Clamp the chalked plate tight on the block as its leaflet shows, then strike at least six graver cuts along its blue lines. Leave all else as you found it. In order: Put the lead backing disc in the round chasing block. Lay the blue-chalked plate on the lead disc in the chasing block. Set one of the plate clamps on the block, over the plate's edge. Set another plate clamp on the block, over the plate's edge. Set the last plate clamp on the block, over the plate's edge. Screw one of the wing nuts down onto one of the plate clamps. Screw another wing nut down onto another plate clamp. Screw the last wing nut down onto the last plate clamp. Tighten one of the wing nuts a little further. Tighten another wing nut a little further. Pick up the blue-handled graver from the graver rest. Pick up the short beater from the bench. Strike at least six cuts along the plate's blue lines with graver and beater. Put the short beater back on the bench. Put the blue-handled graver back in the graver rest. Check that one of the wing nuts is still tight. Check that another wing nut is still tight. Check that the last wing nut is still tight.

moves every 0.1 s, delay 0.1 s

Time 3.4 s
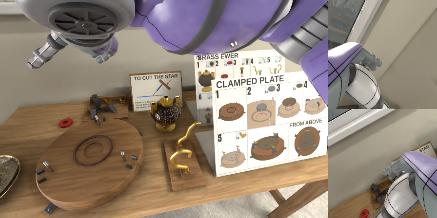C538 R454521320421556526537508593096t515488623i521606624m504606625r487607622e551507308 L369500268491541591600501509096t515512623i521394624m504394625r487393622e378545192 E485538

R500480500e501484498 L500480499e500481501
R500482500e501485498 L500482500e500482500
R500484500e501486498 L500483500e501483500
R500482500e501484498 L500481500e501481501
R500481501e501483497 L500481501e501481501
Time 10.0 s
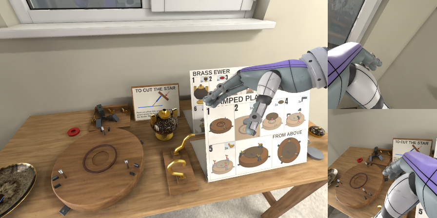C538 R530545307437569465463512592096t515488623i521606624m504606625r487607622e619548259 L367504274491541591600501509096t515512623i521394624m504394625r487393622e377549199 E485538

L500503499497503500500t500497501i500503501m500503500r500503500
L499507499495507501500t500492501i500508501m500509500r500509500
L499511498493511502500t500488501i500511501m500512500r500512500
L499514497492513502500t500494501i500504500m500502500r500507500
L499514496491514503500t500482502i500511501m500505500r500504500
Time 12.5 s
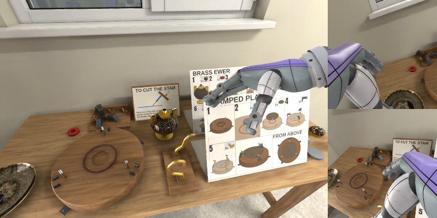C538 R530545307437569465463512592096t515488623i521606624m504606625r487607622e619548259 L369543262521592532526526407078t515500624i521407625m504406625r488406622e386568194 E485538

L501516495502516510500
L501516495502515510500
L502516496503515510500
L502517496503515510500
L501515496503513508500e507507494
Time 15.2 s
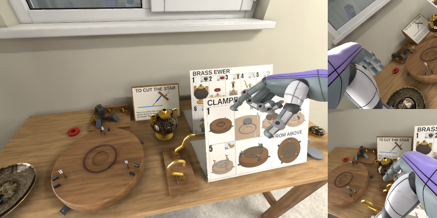C538 R546550308436572474475513596055t515498624i515594625m506544574r490541566e615564252 L370557258509594533475535409078t515500624i521407625m504406625r488406622e392575188 E485538

R554513502501511495500t500501500i499500500m500499500r500499500
R553513503500511495500i500504499m500500501r500500501
R553513503500511495500i500506499e498506483
R552513502500510495500e503499478
R553512502501511495500e504496479
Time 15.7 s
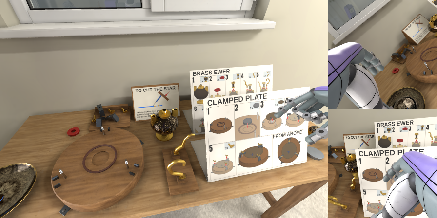C538 R575558310438577488496513599052t515501625i515593625m506544574r490540566e612574243 L370557258509594534475535409078t515500624i521407625m504406625r488406622e392575188 E485538

R554512503501511495500e501499486
R553511503501511495500
R553512504501511495500
R552512503501511495500
R553512503500511495500
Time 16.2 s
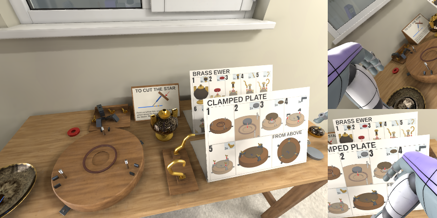C538 R604564312443582501517511598053t515501625i515593625m506544574r490540566e613573235 L370558258509594533475535409078t515500624i521407625m504406625r488406622e392575188 E485538

R551511503500511495500
R553511503501511495500
R553512503501511495500
R553512504501511495500
R552513504501511495500
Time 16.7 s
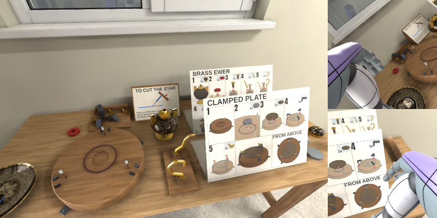C538 R632571314450586512537508593053t515501625i515593625m506544574r490540566e614571235 L370558258509594533475535409078t515500624i521407625m504406625r488406622e392575188 E485538

R552513503501511495500
R552513504501512494500
R550512504501511494500
R547512504501510495500
R541512503501509496500
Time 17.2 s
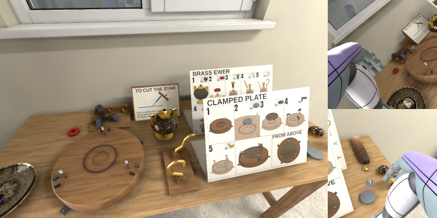C538 R660578316461589522555503583053t515501625i515593625m506544574r490540566e617565239 L370558258509594533475535409078t515500624i521407625m504406625r488406622e392575188 E485538

R532510503500508496500
R521506502500505497500
R509502502
hold
hold
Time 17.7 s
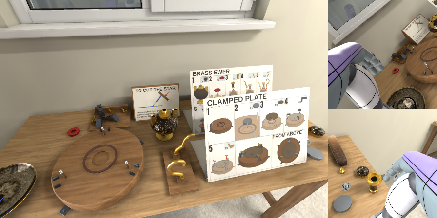C538 R675583316467591526564501577053t515501625i515593625m506544574r490540566e619560243 L370558258509594533475535409078t515500624i521407625m504406625r488406622e392575188 E485538

hold
hold
R497508505501502501500
R493517510502504501500
R488523515503506502500
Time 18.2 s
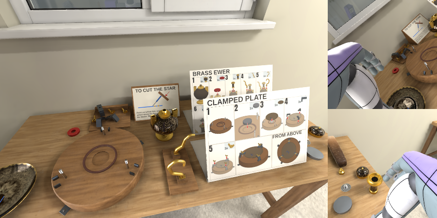C538 R674585318467590528565500576053t515501625i515593625m506544574r490540566e618561243 L370558258509594533475535409078t515500624i521407625m504406625r488406622e392575188 E485538

R484525519503507503500
R480529524504508504500
R478531527504508503500
R478530527504508503500e487521501
R479531525504509504500
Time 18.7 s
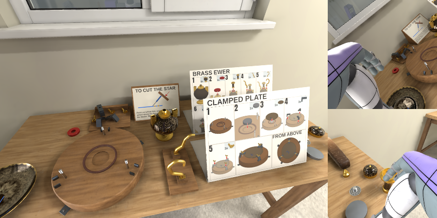C538 R664600331467587538575499566053t515501625i515593625m506544574r490540566e612573243 L370558258509594533475534409078t515500624i521407625m504406625r488406622e392575188 E485538

R485534518504508504500
R492532510503506502500
R496529504502504501500
R499523501
R501513499
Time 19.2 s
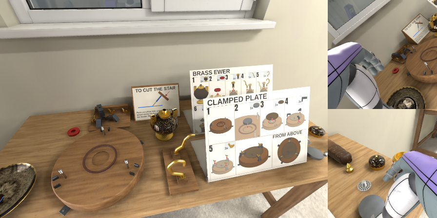C538 R659616338468583546582500557053t515501625i515593625m506544574r490540566e606582245 L370557258509594533475535409078t515500624i521407625m504406625r488406622e392575188 E485538

R500504500
hold
R500500500
R500501500
R498505503
R496509507
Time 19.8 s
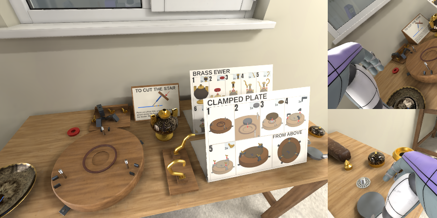C538 R659619338468583546582500557053t515501625i515593625m506544574r490540566e605583245 L370557258509594533475535409078t515500624i521407625m504406625r488406622e392575188 E485538

R496513509
R496515510500499500500
R496516508
R498516504
R499514501
